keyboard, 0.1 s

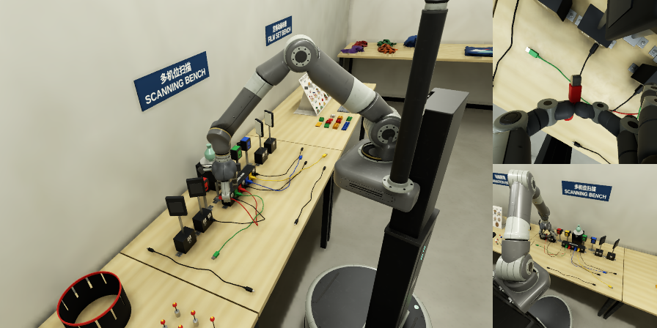R -140 779 1010, -1 100 -9, -3 9 100, 0, tips 0 -12 158, 30 107 171, 0 8 161, -30 94 176. Base. Camera 956, -4 52 85, 100 8 0

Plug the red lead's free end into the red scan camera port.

> d7 f2 s14 i2 q6
